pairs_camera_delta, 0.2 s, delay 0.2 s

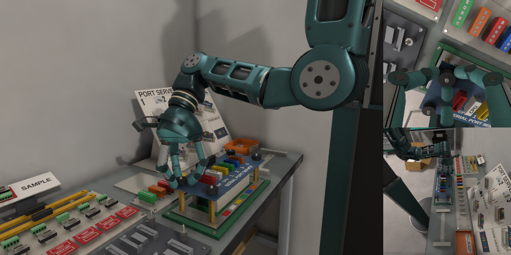R -23 113 548, 3 97 22, 66 -19 73, 27, tips 0 -23 152, 19 11 152, -19 11 152. Base. Camera 320, -3 -98 -22

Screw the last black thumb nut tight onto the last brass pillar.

position x=+0 y=-1 z=+0 rotation rx=-1.0 ry=-21.4 rz=-5.1 grip=-19 thumb thumb_x=+0 thumb_y=+4 thumb_z=+0 index index_x=-4 index_y=-2 index_z=+0 middle middle_x=+4 middle_y=-3 middle_z=-1 | base forward=+0 left=+0 turn_left=+0.0
